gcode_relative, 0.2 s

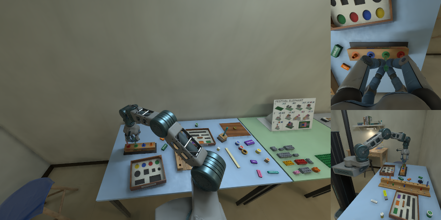R 562 348 891, 0 1 -100, 71 71 1, 7, tips 0 -14 156, 14 0 156, 0 12 157, -12 0 157. Base. Camera 26 156 1570, 79 -6 -61, -8 -100 0

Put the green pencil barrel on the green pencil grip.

G91 G1 X0.2 Y-0.2 Z-6.4 A0.0 B0.0 C0.0 S0.0
